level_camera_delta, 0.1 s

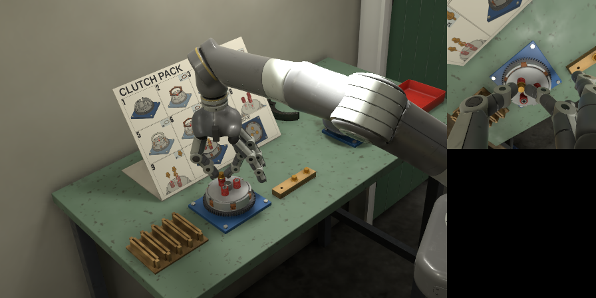R -63 798 1125, 0 100 0, 100 0 -1, 10, tips 0 -18 176, 30 96 176, 0 15 178, -30 95 176. Base. Camera 897, -4 55 84, 100 7 0

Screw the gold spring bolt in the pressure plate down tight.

R500501501500458500505t500497500i500500500m500503500r500500500 B500500500
